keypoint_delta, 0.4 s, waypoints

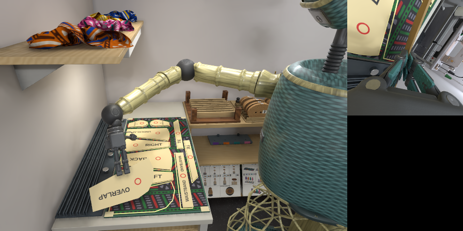R -195 590 637, 24 76 -60, 29 -64 -71, 2. Base. Camera 1490, 1 47 88, 100 -1 0

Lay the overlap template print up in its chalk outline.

R594543517467466453456467462 B500500500
